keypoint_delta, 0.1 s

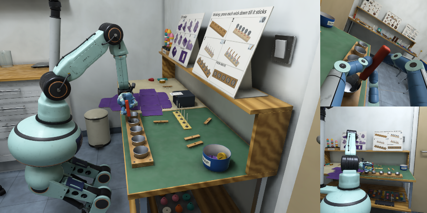R -161 391 961, 22 -4 -98, -98 1 -22, 27, tips 0 -11 147, 21 17 148, -23 13 148. Base. Camera 503, 0 38 93, 100 1 0

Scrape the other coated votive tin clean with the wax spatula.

R509499479486502497514502504t500519488i496484496m505488496 B500500500
